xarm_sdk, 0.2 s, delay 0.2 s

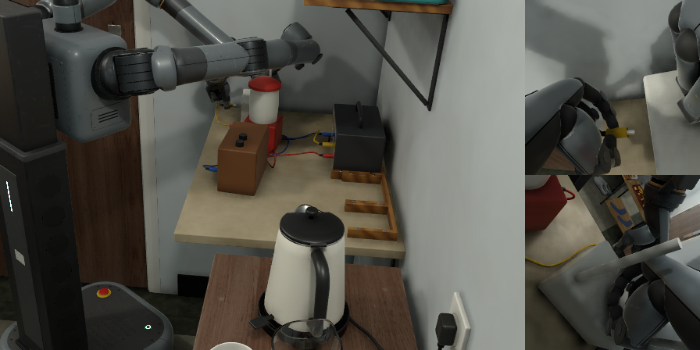R 648 -124 80, 28 14 -95, -75 65 -13, 0, tips 15 39 106, 24 49 105, 6 44 69, -13 41 62. L 562 -38 38, 28 -13 -95, -44 -90 -1, 0, tips 14 -34 108, 25 -54 110, 6 -46 63, -14 -43 56. Base. Camera -767 -1342 798, 67 57 -48, 67 -74 5
right.set_servo_cartesian([647.9, -123.5, 79.6, -172.4, 16.3, -128.7])
right.set_gripper_position(0)
right.move_thumb(15.1, 39.3, 105.8)
right.move_index(24.2, 49.2, 105.4)
right.move_middle(5.6, 44.1, 69.0)
right.move_ring(-13.3, 41.4, 61.7)
left.set_servo_cartesian([561.6, -37.9, 38.5, -179.5, -18.1, -26.5])
left.set_gripper_position(0)
left.move_thumb(13.9, -33.7, 107.8)
left.move_index(24.5, -54.1, 109.8)
left.move_middle(5.6, -45.6, 62.8)
left.move_ring(-13.6, -43.2, 56.5)
base.move(0.0, 0.0, 0.0)

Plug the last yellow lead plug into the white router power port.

right.set_servo_cartesian([651.7, -127.5, 57.1, -171.3, 16.0, -128.3])
right.move_thumb(16.1, 40.7, 106.2)
right.move_index(24.2, 52.6, 107.9)
right.move_middle(5.6, 44.1, 68.9)
right.move_ring(-13.2, 41.2, 62.2)
left.set_servo_cartesian([575.9, -52.7, 36.6, -179.5, -18.2, -23.0])
left.move_thumb(19.0, -46.7, 102.8)
left.move_index(23.6, -40.1, 99.8)
left.move_middle(5.6, -45.6, 62.7)
left.move_ring(-13.6, -43.2, 56.6)
